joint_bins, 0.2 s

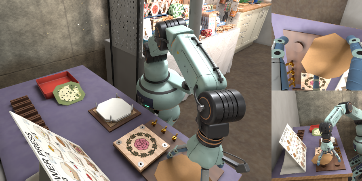R joints -57 48 52 -10 74 80, 350 545 72, 1 0 -100, 93 -36 1, 142, tips 0 -88 143, 80 44 141, -80 44 141. Torso joints 149. Base. Camera 690 650 560, -56 -62 -54, -75 66 1

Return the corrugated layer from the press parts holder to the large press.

128 128 127 128 129 128 255 128 128 128 128 128 128 128 128 128 128 128 128 128
